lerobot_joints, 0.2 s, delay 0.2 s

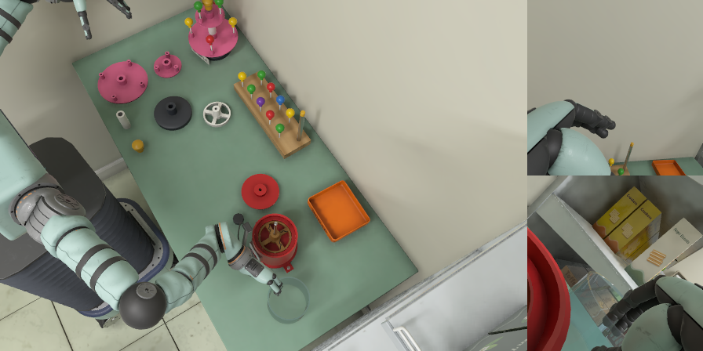R joints 35 103 -65 112 59 -98 159, 355 -640 89, 6 -42 -90, 15 -89 43, 22, tips 13 22 104, 18 56 105, 4 56 106. L joints 94 44 -23 113 -134 97 -105, 405 -27 523, -6 -85 -53, -100 8 -2, 81, tips 13 10 103, 18 -89 104, 3 -89 105. Torso joints 266. Camera 201 -787 1335, 25 30 -92, 75 -66 0
{"right_j1.pos": 34.9, "right_j2.pos": 102.7, "right_j3.pos": -64.7, "right_j4.pos": 111.6, "right_j5.pos": 59.0, "right_j6.pos": -98.5, "right_j7.pos": 159.2, "right_grip.pos": 27, "right_thumb_x.pos": 12.5, "right_thumb_y.pos": 21.8, "right_thumb_z.pos": 104.2, "right_index_x.pos": 18.1, "right_index_y.pos": 56.0, "right_index_z.pos": 105.3, "right_middle_x.pos": 3.6, "right_middle_y.pos": 56.2, "right_middle_z.pos": 105.8, "left_j1.pos": 93.7, "left_j2.pos": 43.9, "left_j3.pos": -23.1, "left_j4.pos": 113.1, "left_j5.pos": -133.6, "left_j6.pos": 97.2, "left_j7.pos": -105.2, "left_grip.pos": 100, "left_thumb_x.pos": 12.7, "left_thumb_y.pos": 10.3, "left_thumb_z.pos": 103.3, "left_index_x.pos": 17.8, "left_index_y.pos": -89.0, "left_index_z.pos": 104.3, "left_middle_x.pos": 3.4, "left_middle_y.pos": -89.5, "left_middle_z.pos": 105.3, "t1.pos": 266.3}

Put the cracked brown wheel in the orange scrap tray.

{"right_j1.pos": 35.3, "right_j2.pos": 103.9, "right_j3.pos": -64.3, "right_j4.pos": 112.3, "right_j5.pos": 59.9, "right_j6.pos": -98.5, "right_j7.pos": 158.6, "right_grip.pos": 32, "right_thumb_x.pos": 12.6, "right_thumb_y.pos": 20.7, "right_thumb_z.pos": 104.2, "right_index_x.pos": 18.1, "right_index_y.pos": 58.6, "right_index_z.pos": 105.4, "right_middle_x.pos": 3.6, "right_middle_y.pos": 59.1, "right_middle_z.pos": 104.8, "left_j1.pos": 93.7, "left_j2.pos": 44.0, "left_j3.pos": -23.1, "left_j4.pos": 113.1, "left_j5.pos": -133.6, "left_j6.pos": 97.2, "left_j7.pos": -105.2, "left_grip.pos": 100, "left_thumb_x.pos": 12.7, "left_thumb_y.pos": 10.2, "left_thumb_z.pos": 103.3, "left_index_x.pos": 17.8, "left_index_y.pos": -89.0, "left_index_z.pos": 104.3, "left_middle_x.pos": 3.4, "left_middle_y.pos": -89.5, "left_middle_z.pos": 105.3, "t1.pos": 266.3}
